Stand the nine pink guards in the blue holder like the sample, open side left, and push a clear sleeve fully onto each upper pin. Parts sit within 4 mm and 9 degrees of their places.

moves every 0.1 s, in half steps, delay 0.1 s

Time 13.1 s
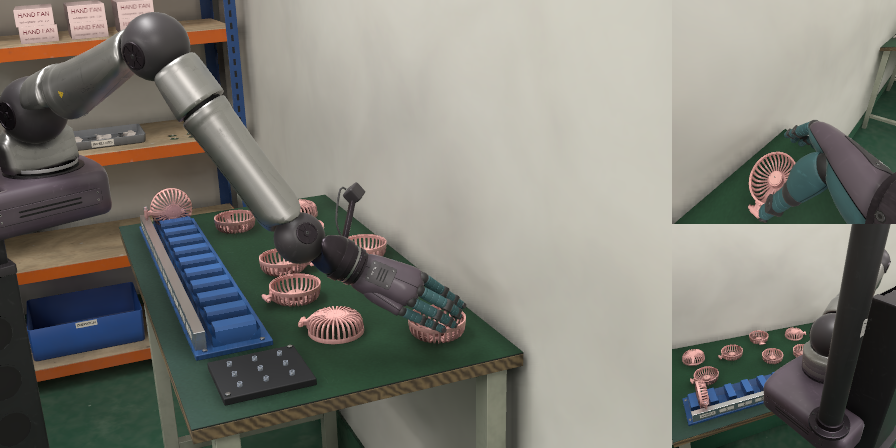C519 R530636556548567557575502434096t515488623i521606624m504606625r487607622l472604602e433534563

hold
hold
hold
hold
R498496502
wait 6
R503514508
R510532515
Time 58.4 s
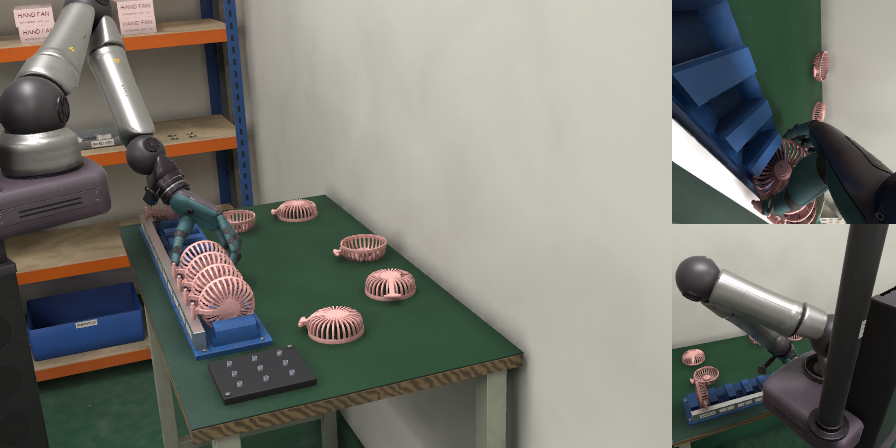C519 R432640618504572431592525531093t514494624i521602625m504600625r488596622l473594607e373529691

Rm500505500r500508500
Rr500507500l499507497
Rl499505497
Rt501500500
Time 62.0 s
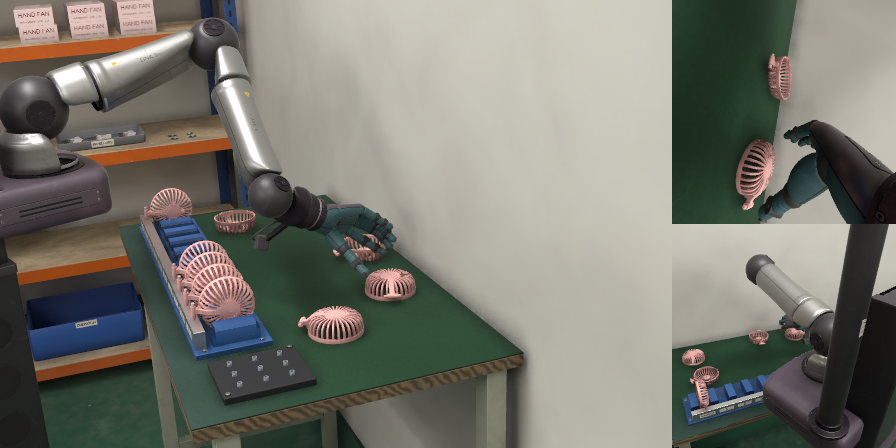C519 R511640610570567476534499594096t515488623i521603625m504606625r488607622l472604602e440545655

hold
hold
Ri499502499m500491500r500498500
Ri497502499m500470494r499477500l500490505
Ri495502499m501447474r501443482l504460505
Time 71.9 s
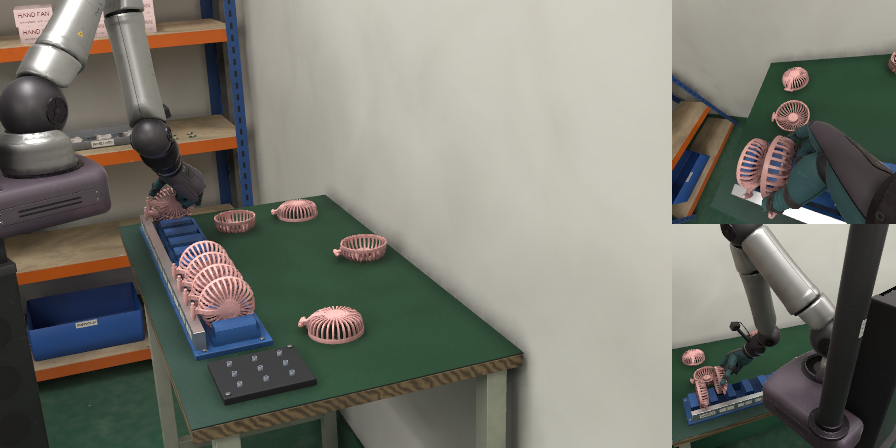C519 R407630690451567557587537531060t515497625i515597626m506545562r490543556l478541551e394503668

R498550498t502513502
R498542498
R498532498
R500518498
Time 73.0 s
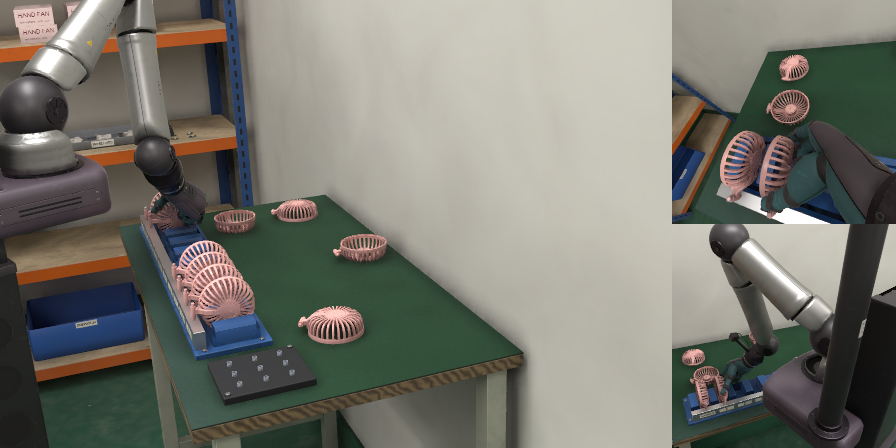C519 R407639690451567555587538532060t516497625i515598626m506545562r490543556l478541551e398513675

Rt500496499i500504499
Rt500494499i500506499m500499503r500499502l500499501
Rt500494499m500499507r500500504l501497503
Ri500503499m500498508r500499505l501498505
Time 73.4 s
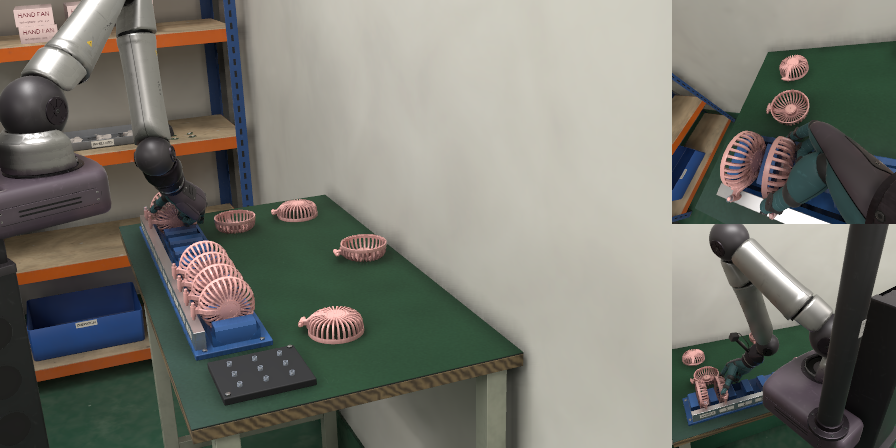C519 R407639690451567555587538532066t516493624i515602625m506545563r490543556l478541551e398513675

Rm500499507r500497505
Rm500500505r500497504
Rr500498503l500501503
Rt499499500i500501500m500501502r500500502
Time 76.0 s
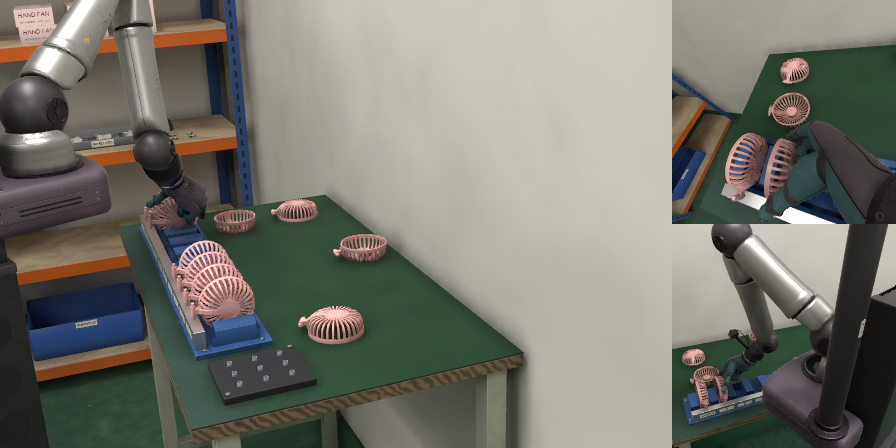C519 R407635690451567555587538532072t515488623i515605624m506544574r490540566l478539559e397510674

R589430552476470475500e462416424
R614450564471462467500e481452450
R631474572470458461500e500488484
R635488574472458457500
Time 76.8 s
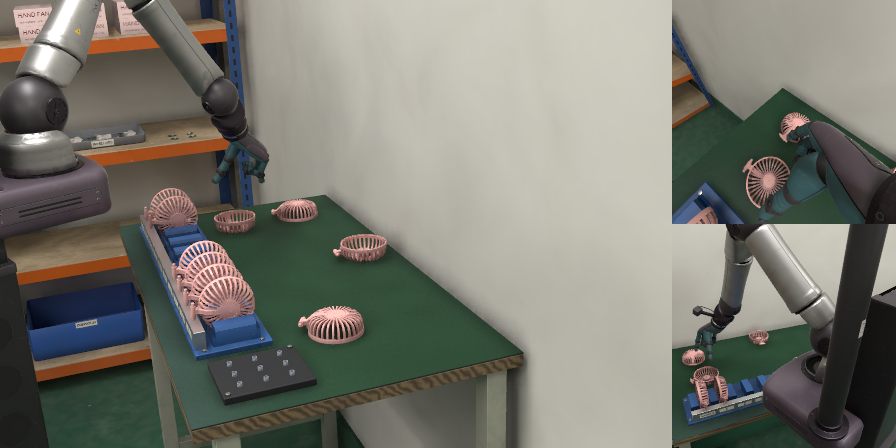C519 R443627710467593515579518558072t515488623i515605624m506544574r490540566l478539559e394500665

R623534571487458452500
R616542566489460453500e539584554
R595548554494466461500e538580544
R566548539497476472500
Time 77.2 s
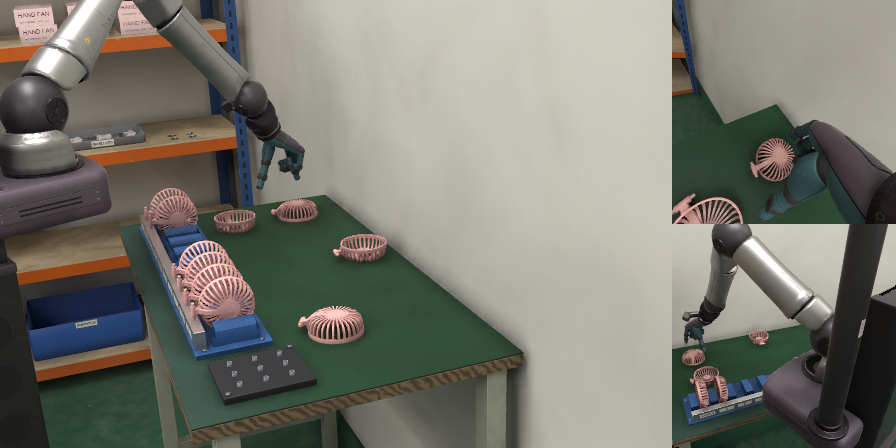C519 R464632721490600502567505574072t515488623i515605624m506544574r490540566l478539559e399511674

R538536520500486484500
hold
R506506501500498496500
hold
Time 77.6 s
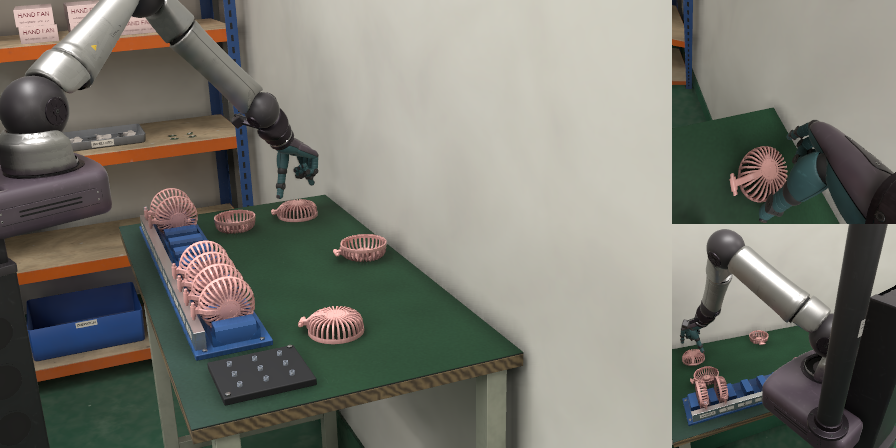C519 R471638725500600501560500580072t515488623i515605624m506544574r490540566l478539559e403520678

hold
hold
hold
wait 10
R500520496
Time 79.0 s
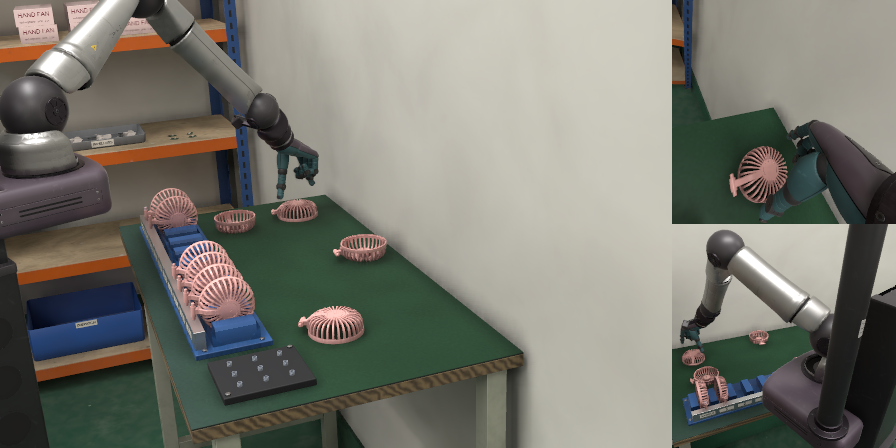C519 R471638725500600501560499580072t515488623i515605624m506544574r490540566l478539559e403520678

R500540496
R500558496
R500562498502498498500
R498554498
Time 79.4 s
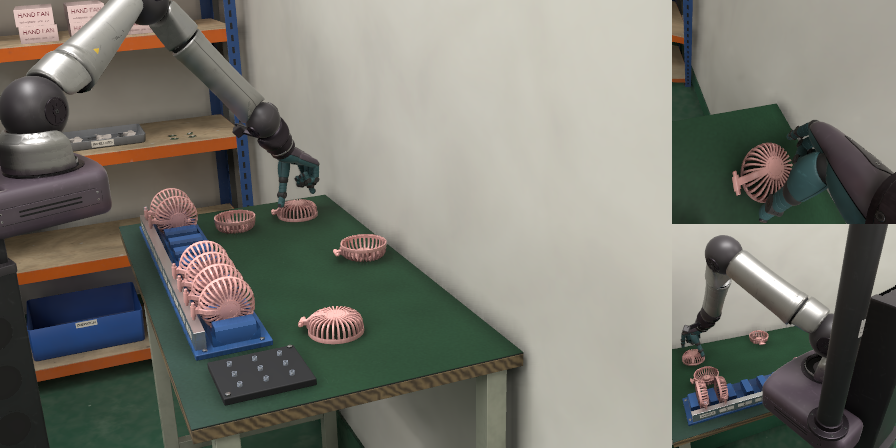C519 R471644725500600501560499580072t515488623i515605624m506544574r490540566l478539559e404524680

R498544498
R498526498
hold
hold
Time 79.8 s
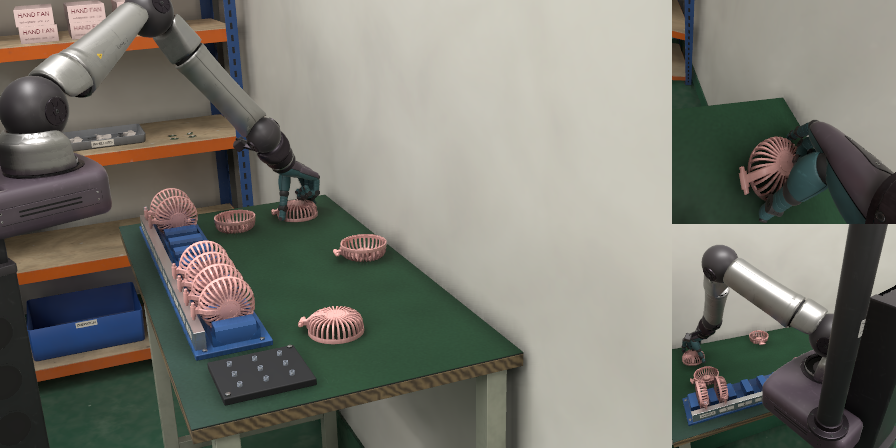C519 R471651725501600501560498580072t515488623i515605624m506544574r490540566l478539559e405530682

hold
hold
Rt500506502i500492502
Ri500490502
Rt500506501i500491501
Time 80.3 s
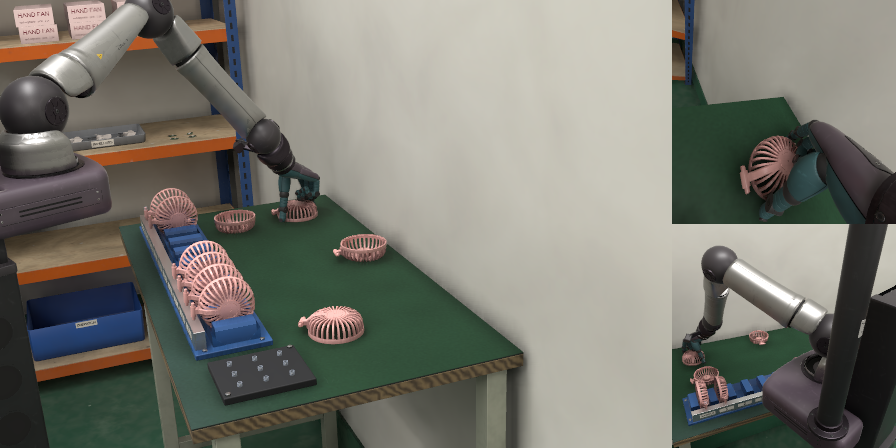C519 R471652725501600501560498580067t515490624i515601625m506544574r490540566l478539559e405531683

R500498498t501502500i500499500
Rt500506502i500495502m500500499r500501499l500500499
Rt500511502i500490502m500500497r500500497l501500497
Rt500513503i500486502
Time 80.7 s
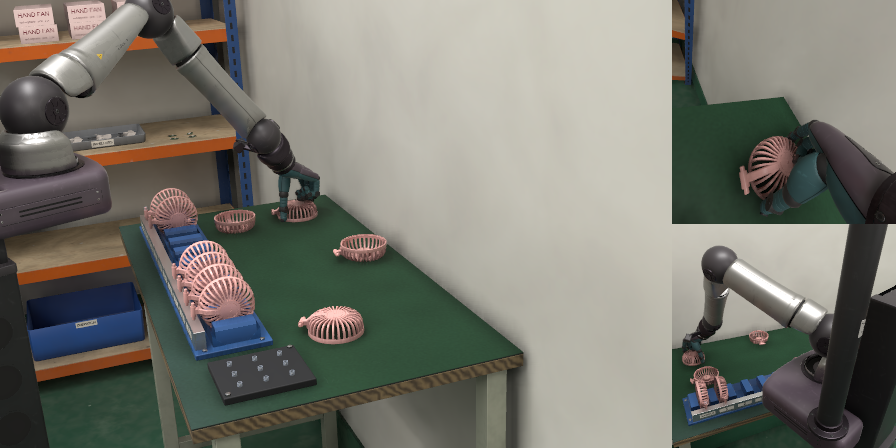C519 R471651725501600501560498580063t515493625i515598626m506544574r490540565l478539559e405531683

Ri500487502m500500497r500500497
Rm500500497r500500497l501501498
Rm500500497l501500498
Rm500500497r500500497l500500498
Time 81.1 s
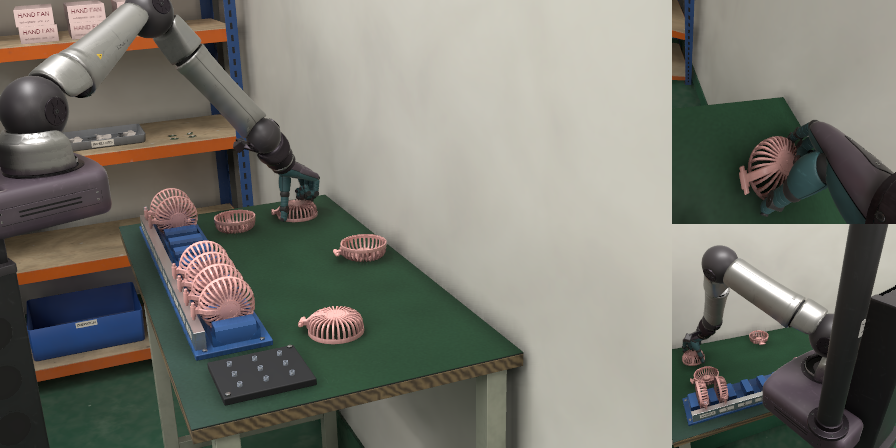C519 R471651725501600501560498580062t515493625i515597626m506544570r490540562l479540556e405531682

Rm500500497r500500497l500500498
hold
R500496498500494500500m500500497r500501498l500501498
R500488498500480500500
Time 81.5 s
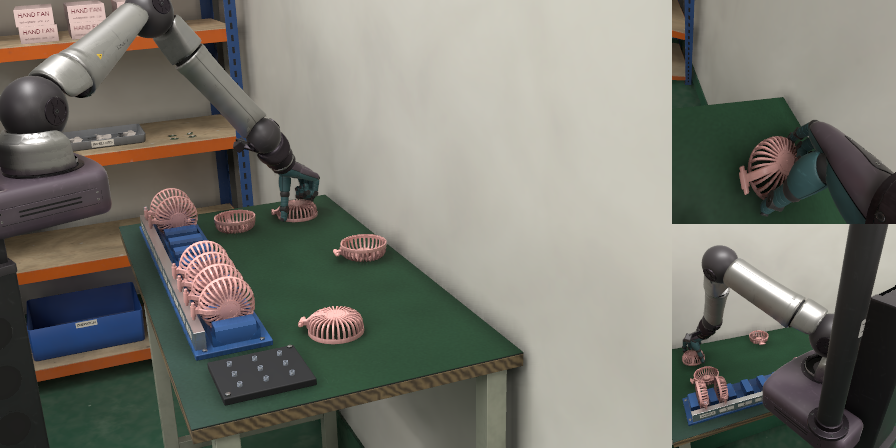C519 R471651725501600501559498580062t515493625i515597626m506544566r490540559l479540553e405531682

R500482498500458500500
R500484498500432500500m500501498r499501499l500501499e538510482
R500494496500424500500e542526486
R498508496500436500500
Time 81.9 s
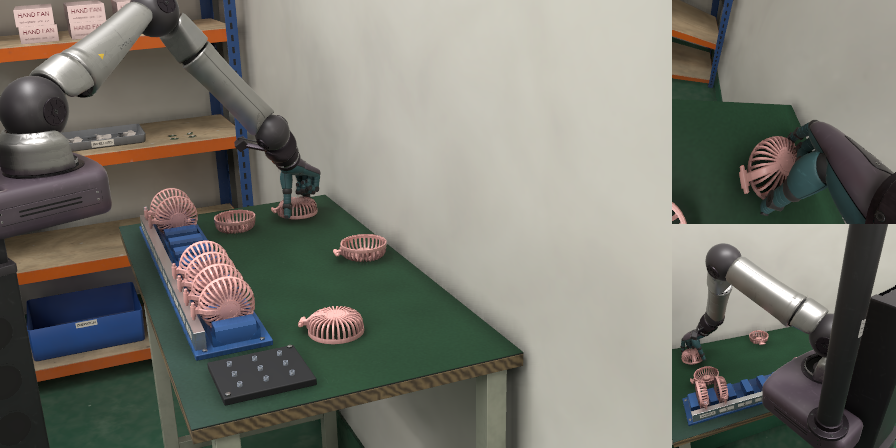C519 R471649726501600501538499593062t515494625i515597626m506544564r490541557l478541552e409530680

R498514496500456502500r500501499l500501499
hold
hold
R500500498502496500500
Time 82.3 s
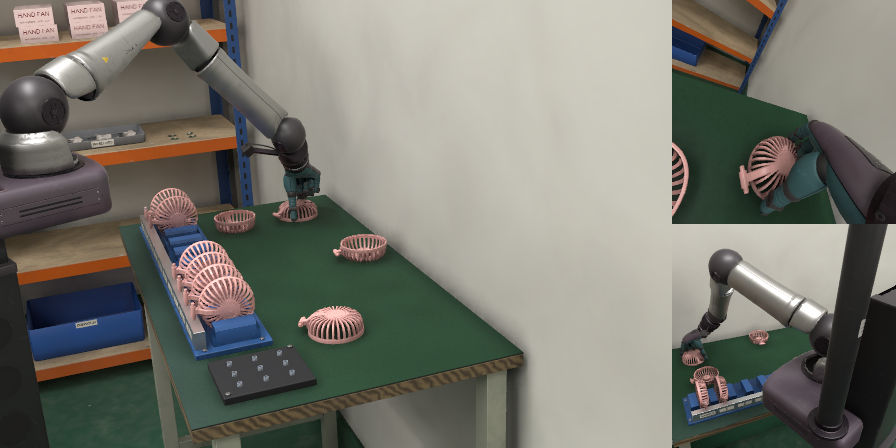C519 R471651725500600501514499599062t515494625i515597626m506545563r490542556l478542551e413535679

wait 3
Rt500510502i501490501r500501499
Rt500504501i500496501r500501500
Rt500499500i500501500r500499500
Rt500497499i500503500r500499500
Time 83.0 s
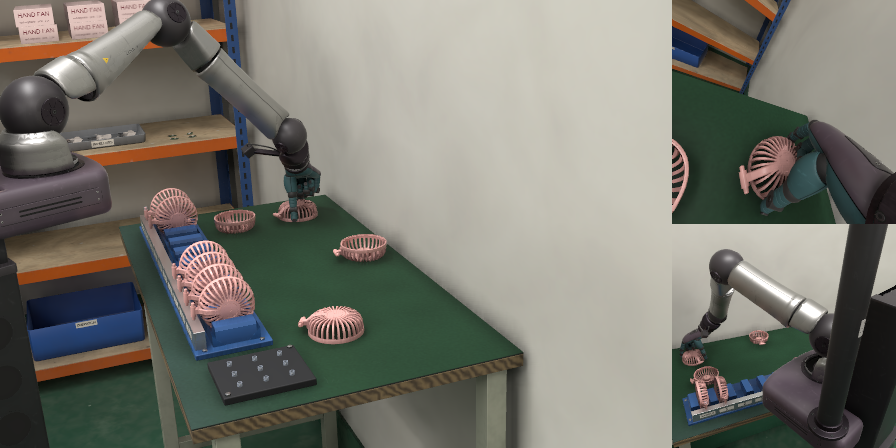C519 R471651725500600501513499599063t515493625i515598626m506545563r490543556l478542551e414535679

Rt500497499i500504499
hold
R498498496
Rt500499500i500502499m500499503r500499502l500499502
Rt500498500i500503499m500500506r500499506l500499503
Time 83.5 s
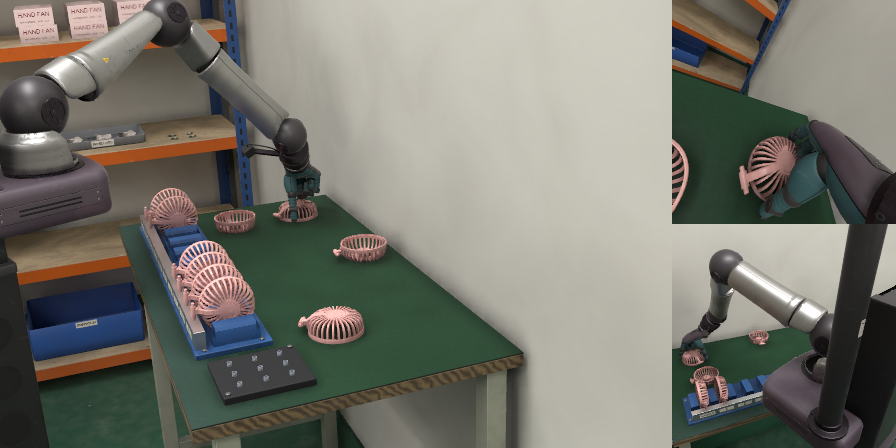C519 R471651725500600502513498599068t515490624i515602625m506545563r490542556l478542551e414535679

Rm500500506r500499505l501498506
Rm500500506l500499503
Rt500499500m500499505r500500502l501498504
Rm500499504r500500502l501499503
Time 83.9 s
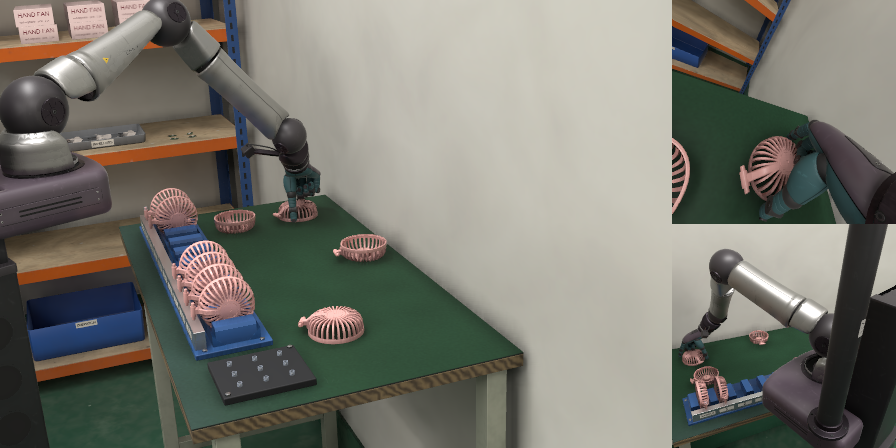C519 R471651725500600502513498599071t515489623i515605624m506544570r490540561l478540556e414535679

Rm500500503l501499503
Rr500500502
Ri500501500r500500502l500500501
Rr500500502l500500501
Rr500500502
hold
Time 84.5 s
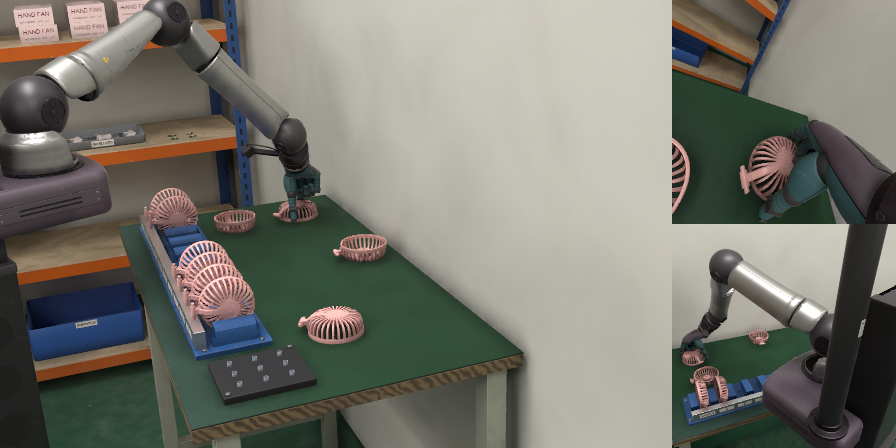C519 R471651725500600502513498599072t515488623i515605624m506544574r490540565l479539559e414535679

hold
R500474498500504498500
R498450500499510494500
R495436508494530479500
R490438515490550465500
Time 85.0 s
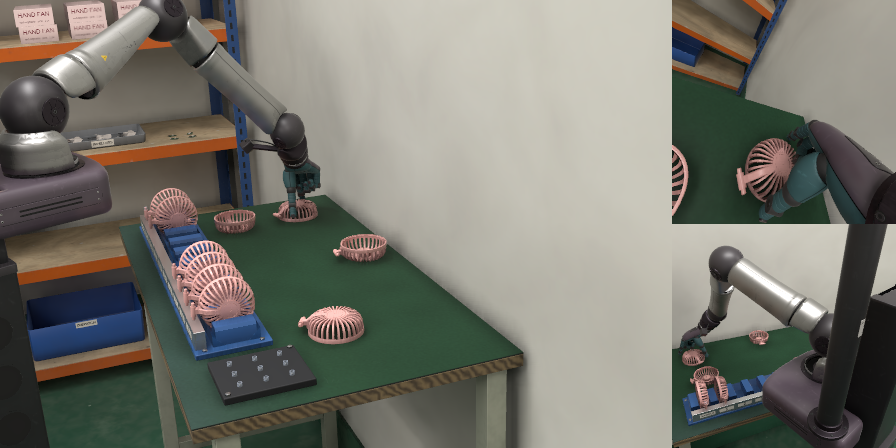C519 R471647725502600501517498599071t515488623i515605624m506544574r490540566l479539560e412532679

R488450519483566454500
R486462517477572451500
R486472515475570455500
R489478513474564459500
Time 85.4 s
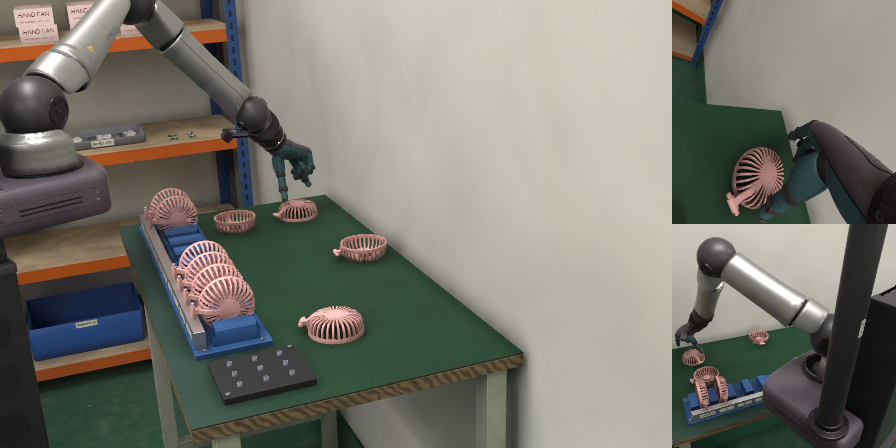C519 R470639728524596488549499587071t515488623i515605624m506544574r490540566l479539560e396524683

R490482515471560465500
R492488515469558469500
R494492515469556473500
R494498515466556474500
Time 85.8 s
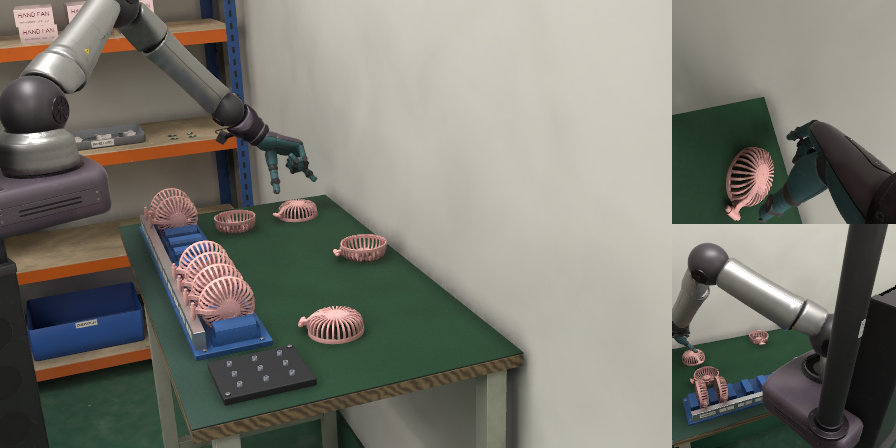C519 R470636730534587464575499567071t515488623i515605624m506544574r490540566l479539560e388525687

R494502515466556478500
R494510515464554482500
R495520510467548487500
R495532506473538491500
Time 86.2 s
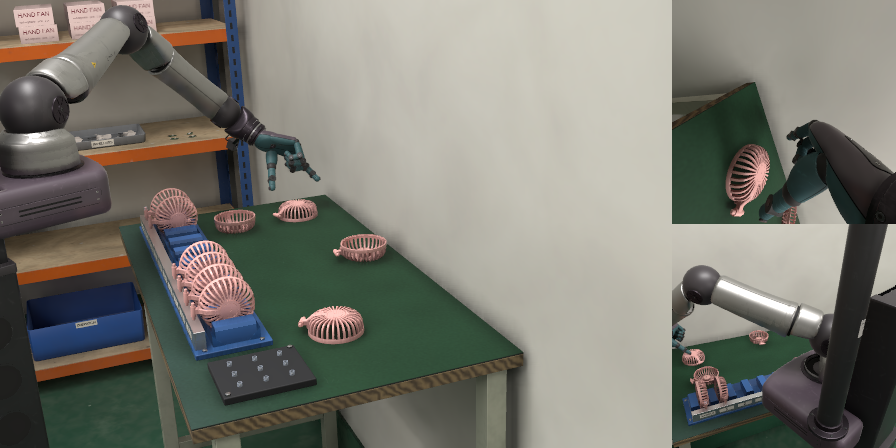C519 R469636733529574439591499541071t515488623i515605624m506544574r490540566l479539560e389539692

R496544496483524494500
R499554488
R504558476
R509556471
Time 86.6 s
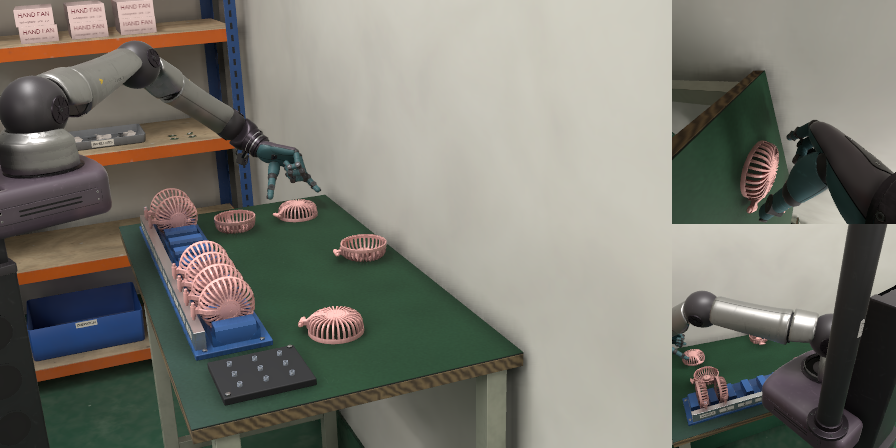C519 R469643732522567429596499529071t515488623i515605624m506544574r490540566l479539560e393557695

R509546471
R507534473
R504520482
R501510488
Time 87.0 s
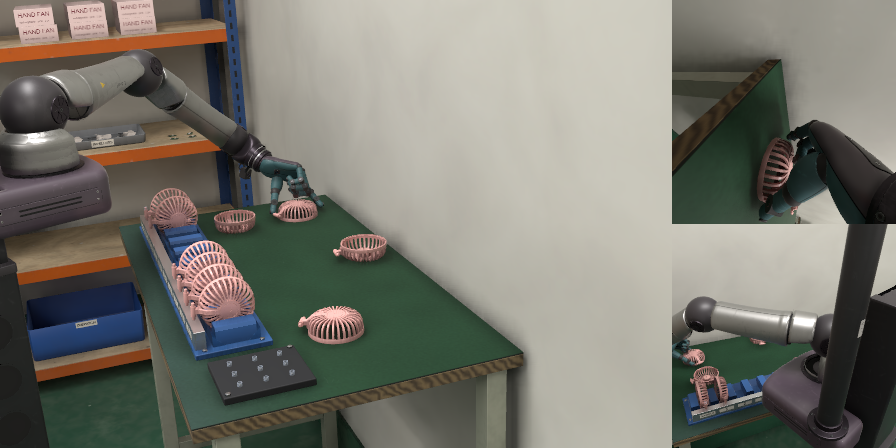C519 R470651728522566429596499529071t515488623i515605624m506544574r490540566l479539560e394562694

hold
hold
hold
Rt500504501i500495501
hold
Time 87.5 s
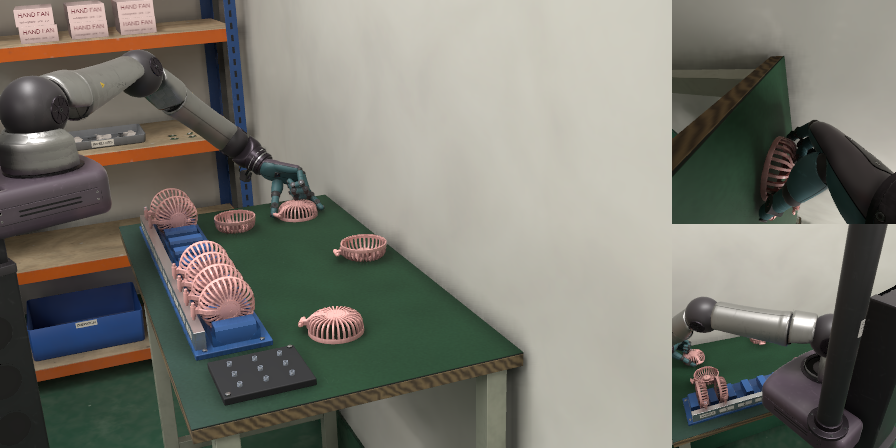C519 R470652727522566429596499529071t515488623i515605624m506544574r490540566l479539560e394562694

Ri500495501
Rt500507500i500503499
Rt500507502i500501500
Rt500512503i500496501m500500497r500500497l500500498
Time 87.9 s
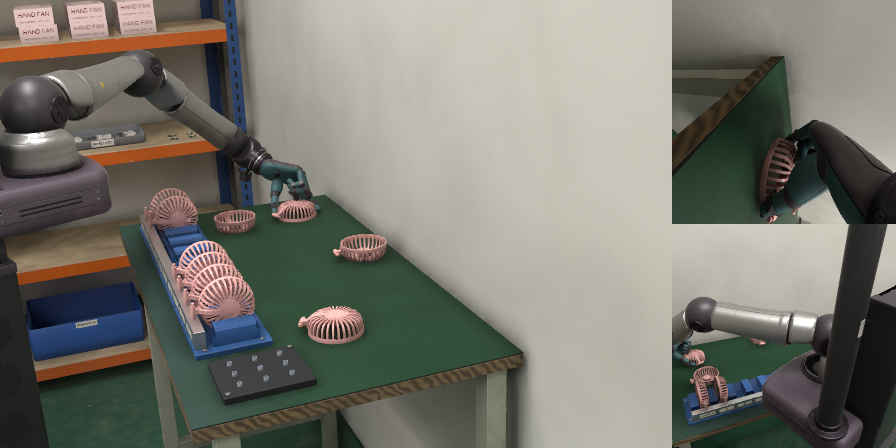C519 R470652727522566429596499529064t515492624i515598626m506544574r490540566l479539560e394562694

R500498498t500514503i500488502l501500497
Rt501512502m500500497
Rm500500497r500500497l501501497
Rm500500497r500500497
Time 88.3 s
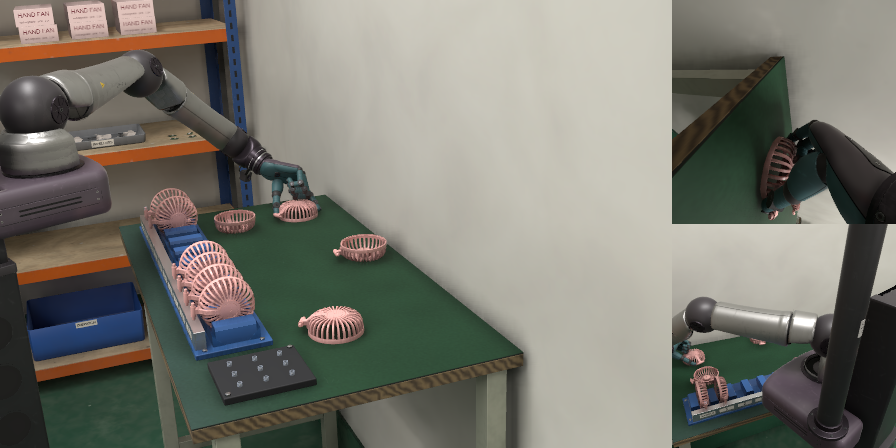C519 R470652727522566429596499529060t514495625i515596626m506544570r490540562l479540556e394562694

Rm500500497l500500498
Rm500500497r500500497l500500498
hold
R498486496502500500500m500500497r500501497l500501498
R495462493504502502500
R484434480513504509500m500500497l500501498
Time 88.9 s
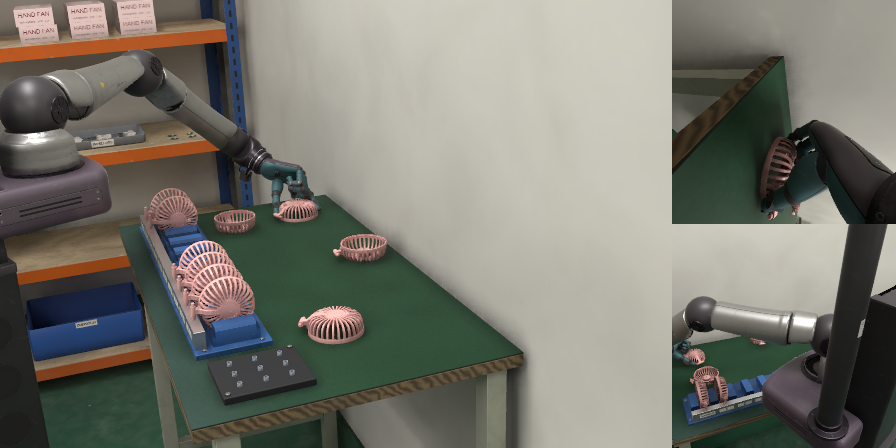C519 R470651727522567429596499529060t515495625i515596626m506544566r491540558l479540553e394562694

R468414460526506519500m500501498r499501498
R448410438541510530500
R430414420554514538500
R413424405566516545500m500500499r500502499l500501499
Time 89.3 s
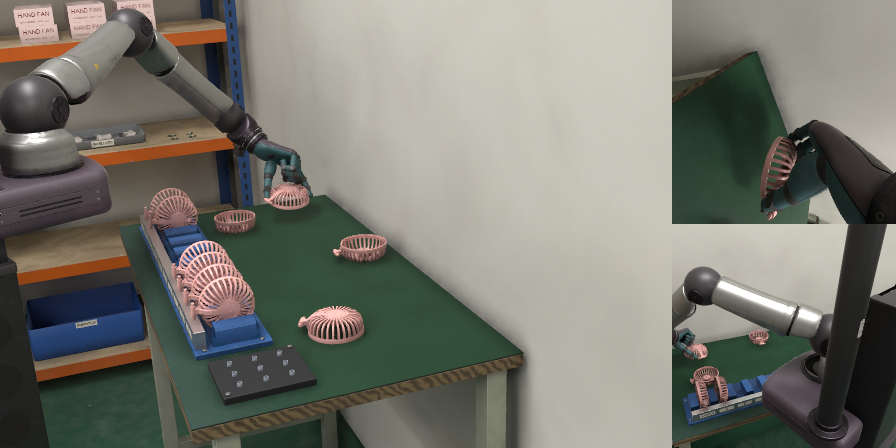C519 R465639722512579439597505526060t515495625i515596626m506545563r490541556l479541551e392541692

R403432393573518548500
R395440385579520550500
R390448378583520551500
R395458385582520547500
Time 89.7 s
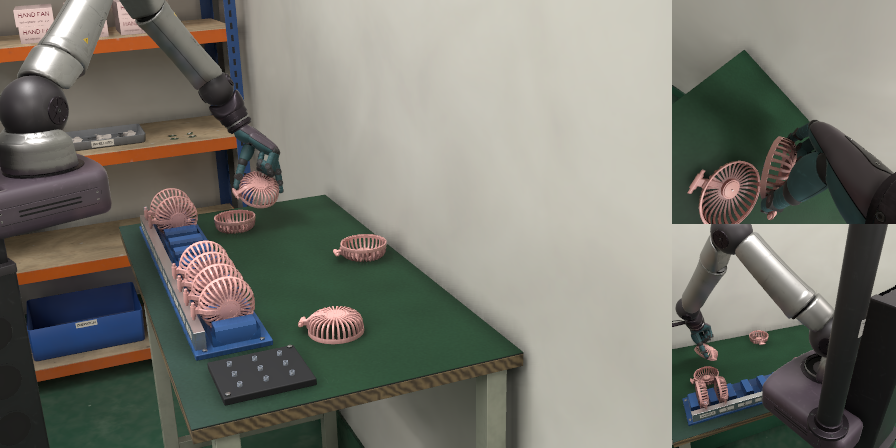C519 R448630706484596475595522522060t515495625i515596626m506545563r490543556l478542551e393508673

R406468398572518538500
R419476413563516531500
R426484422558514526500
R429492424556512524500
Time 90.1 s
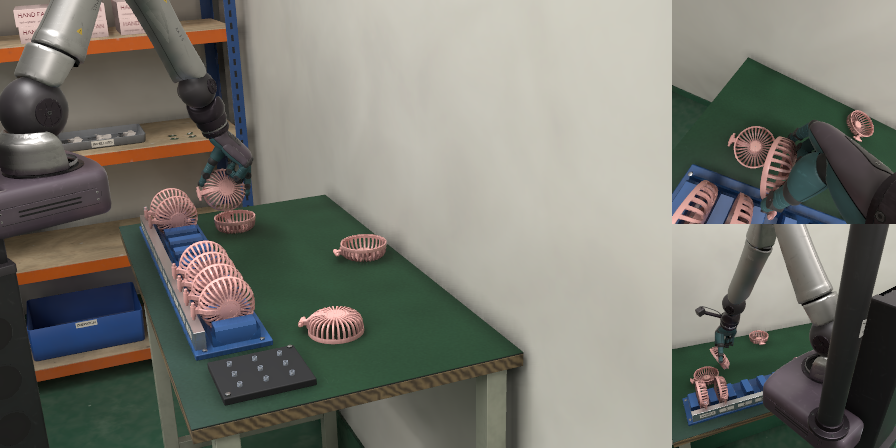C519 R433625692463592516592532524060t515495625i515596626m506545563r490543556l478542551e400491647

R424502420558512524500e602520350
R416512417562512525500e616548355
R417522427556510522500e616568387
R429528446542508518500e606580425
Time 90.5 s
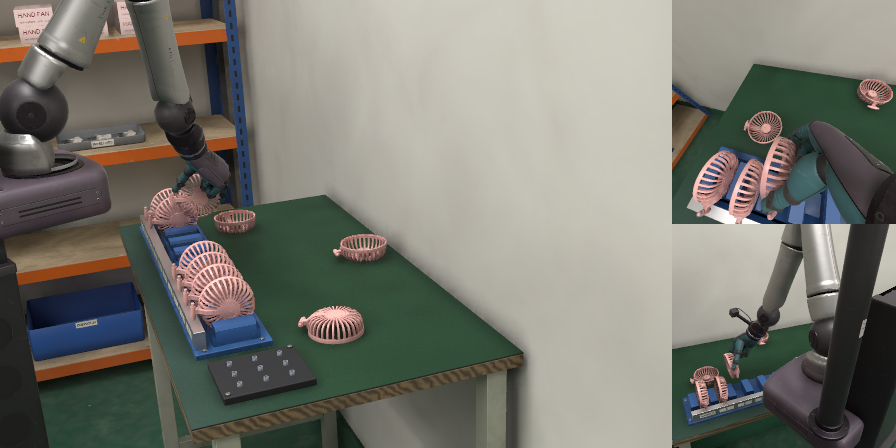C519 R420626680455577545589536529060t515495625i515596626m506545563r490543556l478542551e415492624

R453524469527506511500e575564460
Re542540480
hold
hold
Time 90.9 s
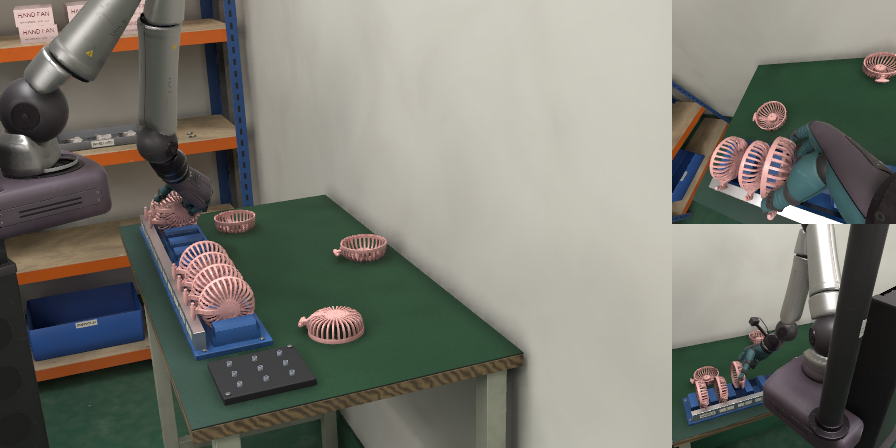C519 R413629675452567557588537531060t515495625i515596626m506545563r490543556l478542551e428502615

Rt499511502i501490502
R498500498
Ri501489502
hold
